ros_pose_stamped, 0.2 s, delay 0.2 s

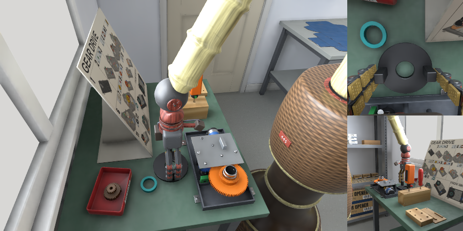R 609 0 30, 0 0 -100, -6 -100 0, 111. Base. Camera 685 394 617, -15 -71 -69, -98 19 2
pose: {position: {x: 0.6091, y: -0.0004, z: 0.0299}, orientation: {x: 1.000, y: -0.029, z: -0.001, w: 0.001}}
gripper: {position: 0.1113}
base: {forward: 0.0000, left: 0.0000, turn_left: 0.000}

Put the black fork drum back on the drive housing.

pose: {position: {x: 0.6048, y: 0.0030, z: 0.0944}, orientation: {x: 1.000, y: -0.029, z: -0.001, w: 0.000}}
gripper: {position: 0.1017}
base: {forward: -0.0001, left: 0.0000, turn_left: 0.000}
